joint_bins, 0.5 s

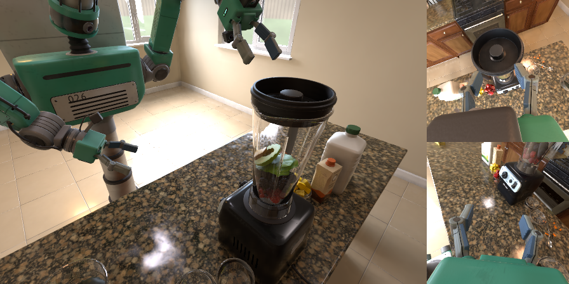R joints 141 15 28 132 -32 32 -18, 463 -39 1169, 51 72 -47, 82 -58 0, 85. L joints 155 5 18 74 -22 -36 14, 693 197 1451, 74 -10 -66, -14 -99 0, 63. Torso joints 437. Base. Camera 975 -178 1537, -63 55 -54, 65 76 1

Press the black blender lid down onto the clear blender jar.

128 128 128 128 128 128 128 185 137 130 127 140 128 130 129 138 128 128 128 128
